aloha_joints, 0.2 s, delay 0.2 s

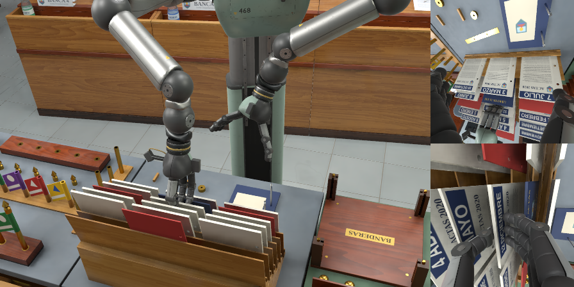R joints 103 34 -123 85 -60 -4 -18, 662 -283 265, 28 -11 -95, -89 34 -30, 7, tips 0 -15 145, 23 10 147, 0 10 147, -23 10 147. L joints 102 12 -119 118 -37 -24 61, 454 -102 277, 30 -45 -84, 62 76 -18, 126, tips 0 92 134, 23 -91 136, 0 -91 136, -23 -91 136. Torso joints 888. Base. Camera 1560 -166 1165, -78 -1 -62, 4 100 -6
[1.785, 0.206, -2.075, 2.053, -0.651, -0.422, 1.063, 1.00, 0.000, 0.092, 0.134, 0.023, -0.091, 0.136, 0.000, -0.091, 0.136, -0.023, -0.091, 0.136, 1.794, 0.602, -2.148, 1.485, -1.039, -0.077, -0.316, 0.06, 0.000, -0.015, 0.145, 0.023, 0.010, 0.147, 0.000, 0.010, 0.147, -0.023, 0.010, 0.147, 0.888, 0.000, 0.000, 0.000]

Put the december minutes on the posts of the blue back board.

[1.681, 0.468, -2.157, 2.232, -0.054, -0.640, 0.327, 1.00, 0.000, 0.092, 0.134, 0.023, -0.090, 0.136, 0.000, -0.090, 0.136, -0.023, -0.090, 0.136, 1.791, 0.601, -2.149, 1.482, -1.035, -0.079, -0.318, 0.00, 0.000, 0.004, 0.136, 0.023, 0.001, 0.143, 0.000, 0.001, 0.143, -0.023, 0.002, 0.143, 0.889, 0.000, 0.000, 0.000]
